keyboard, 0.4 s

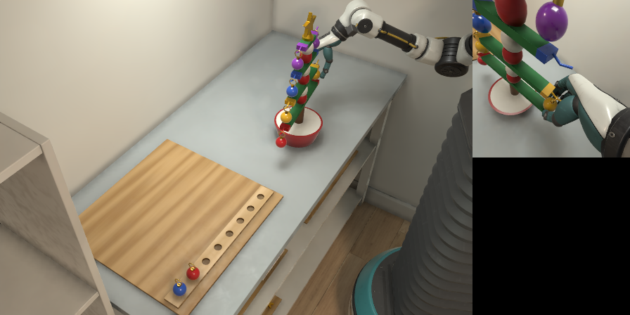R 251 903 1300, -5 96 -26, -98 -1 18, 28, tips 15 24 124, 21 67 126, 4 68 126, -12 61 121, -27 63 109. Base. Camera 1074, 0 70 71, 100 0 0

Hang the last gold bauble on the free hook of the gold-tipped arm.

> d1 x2 thumb 0 -4 1 index 0 3 1 middle 0 2 2
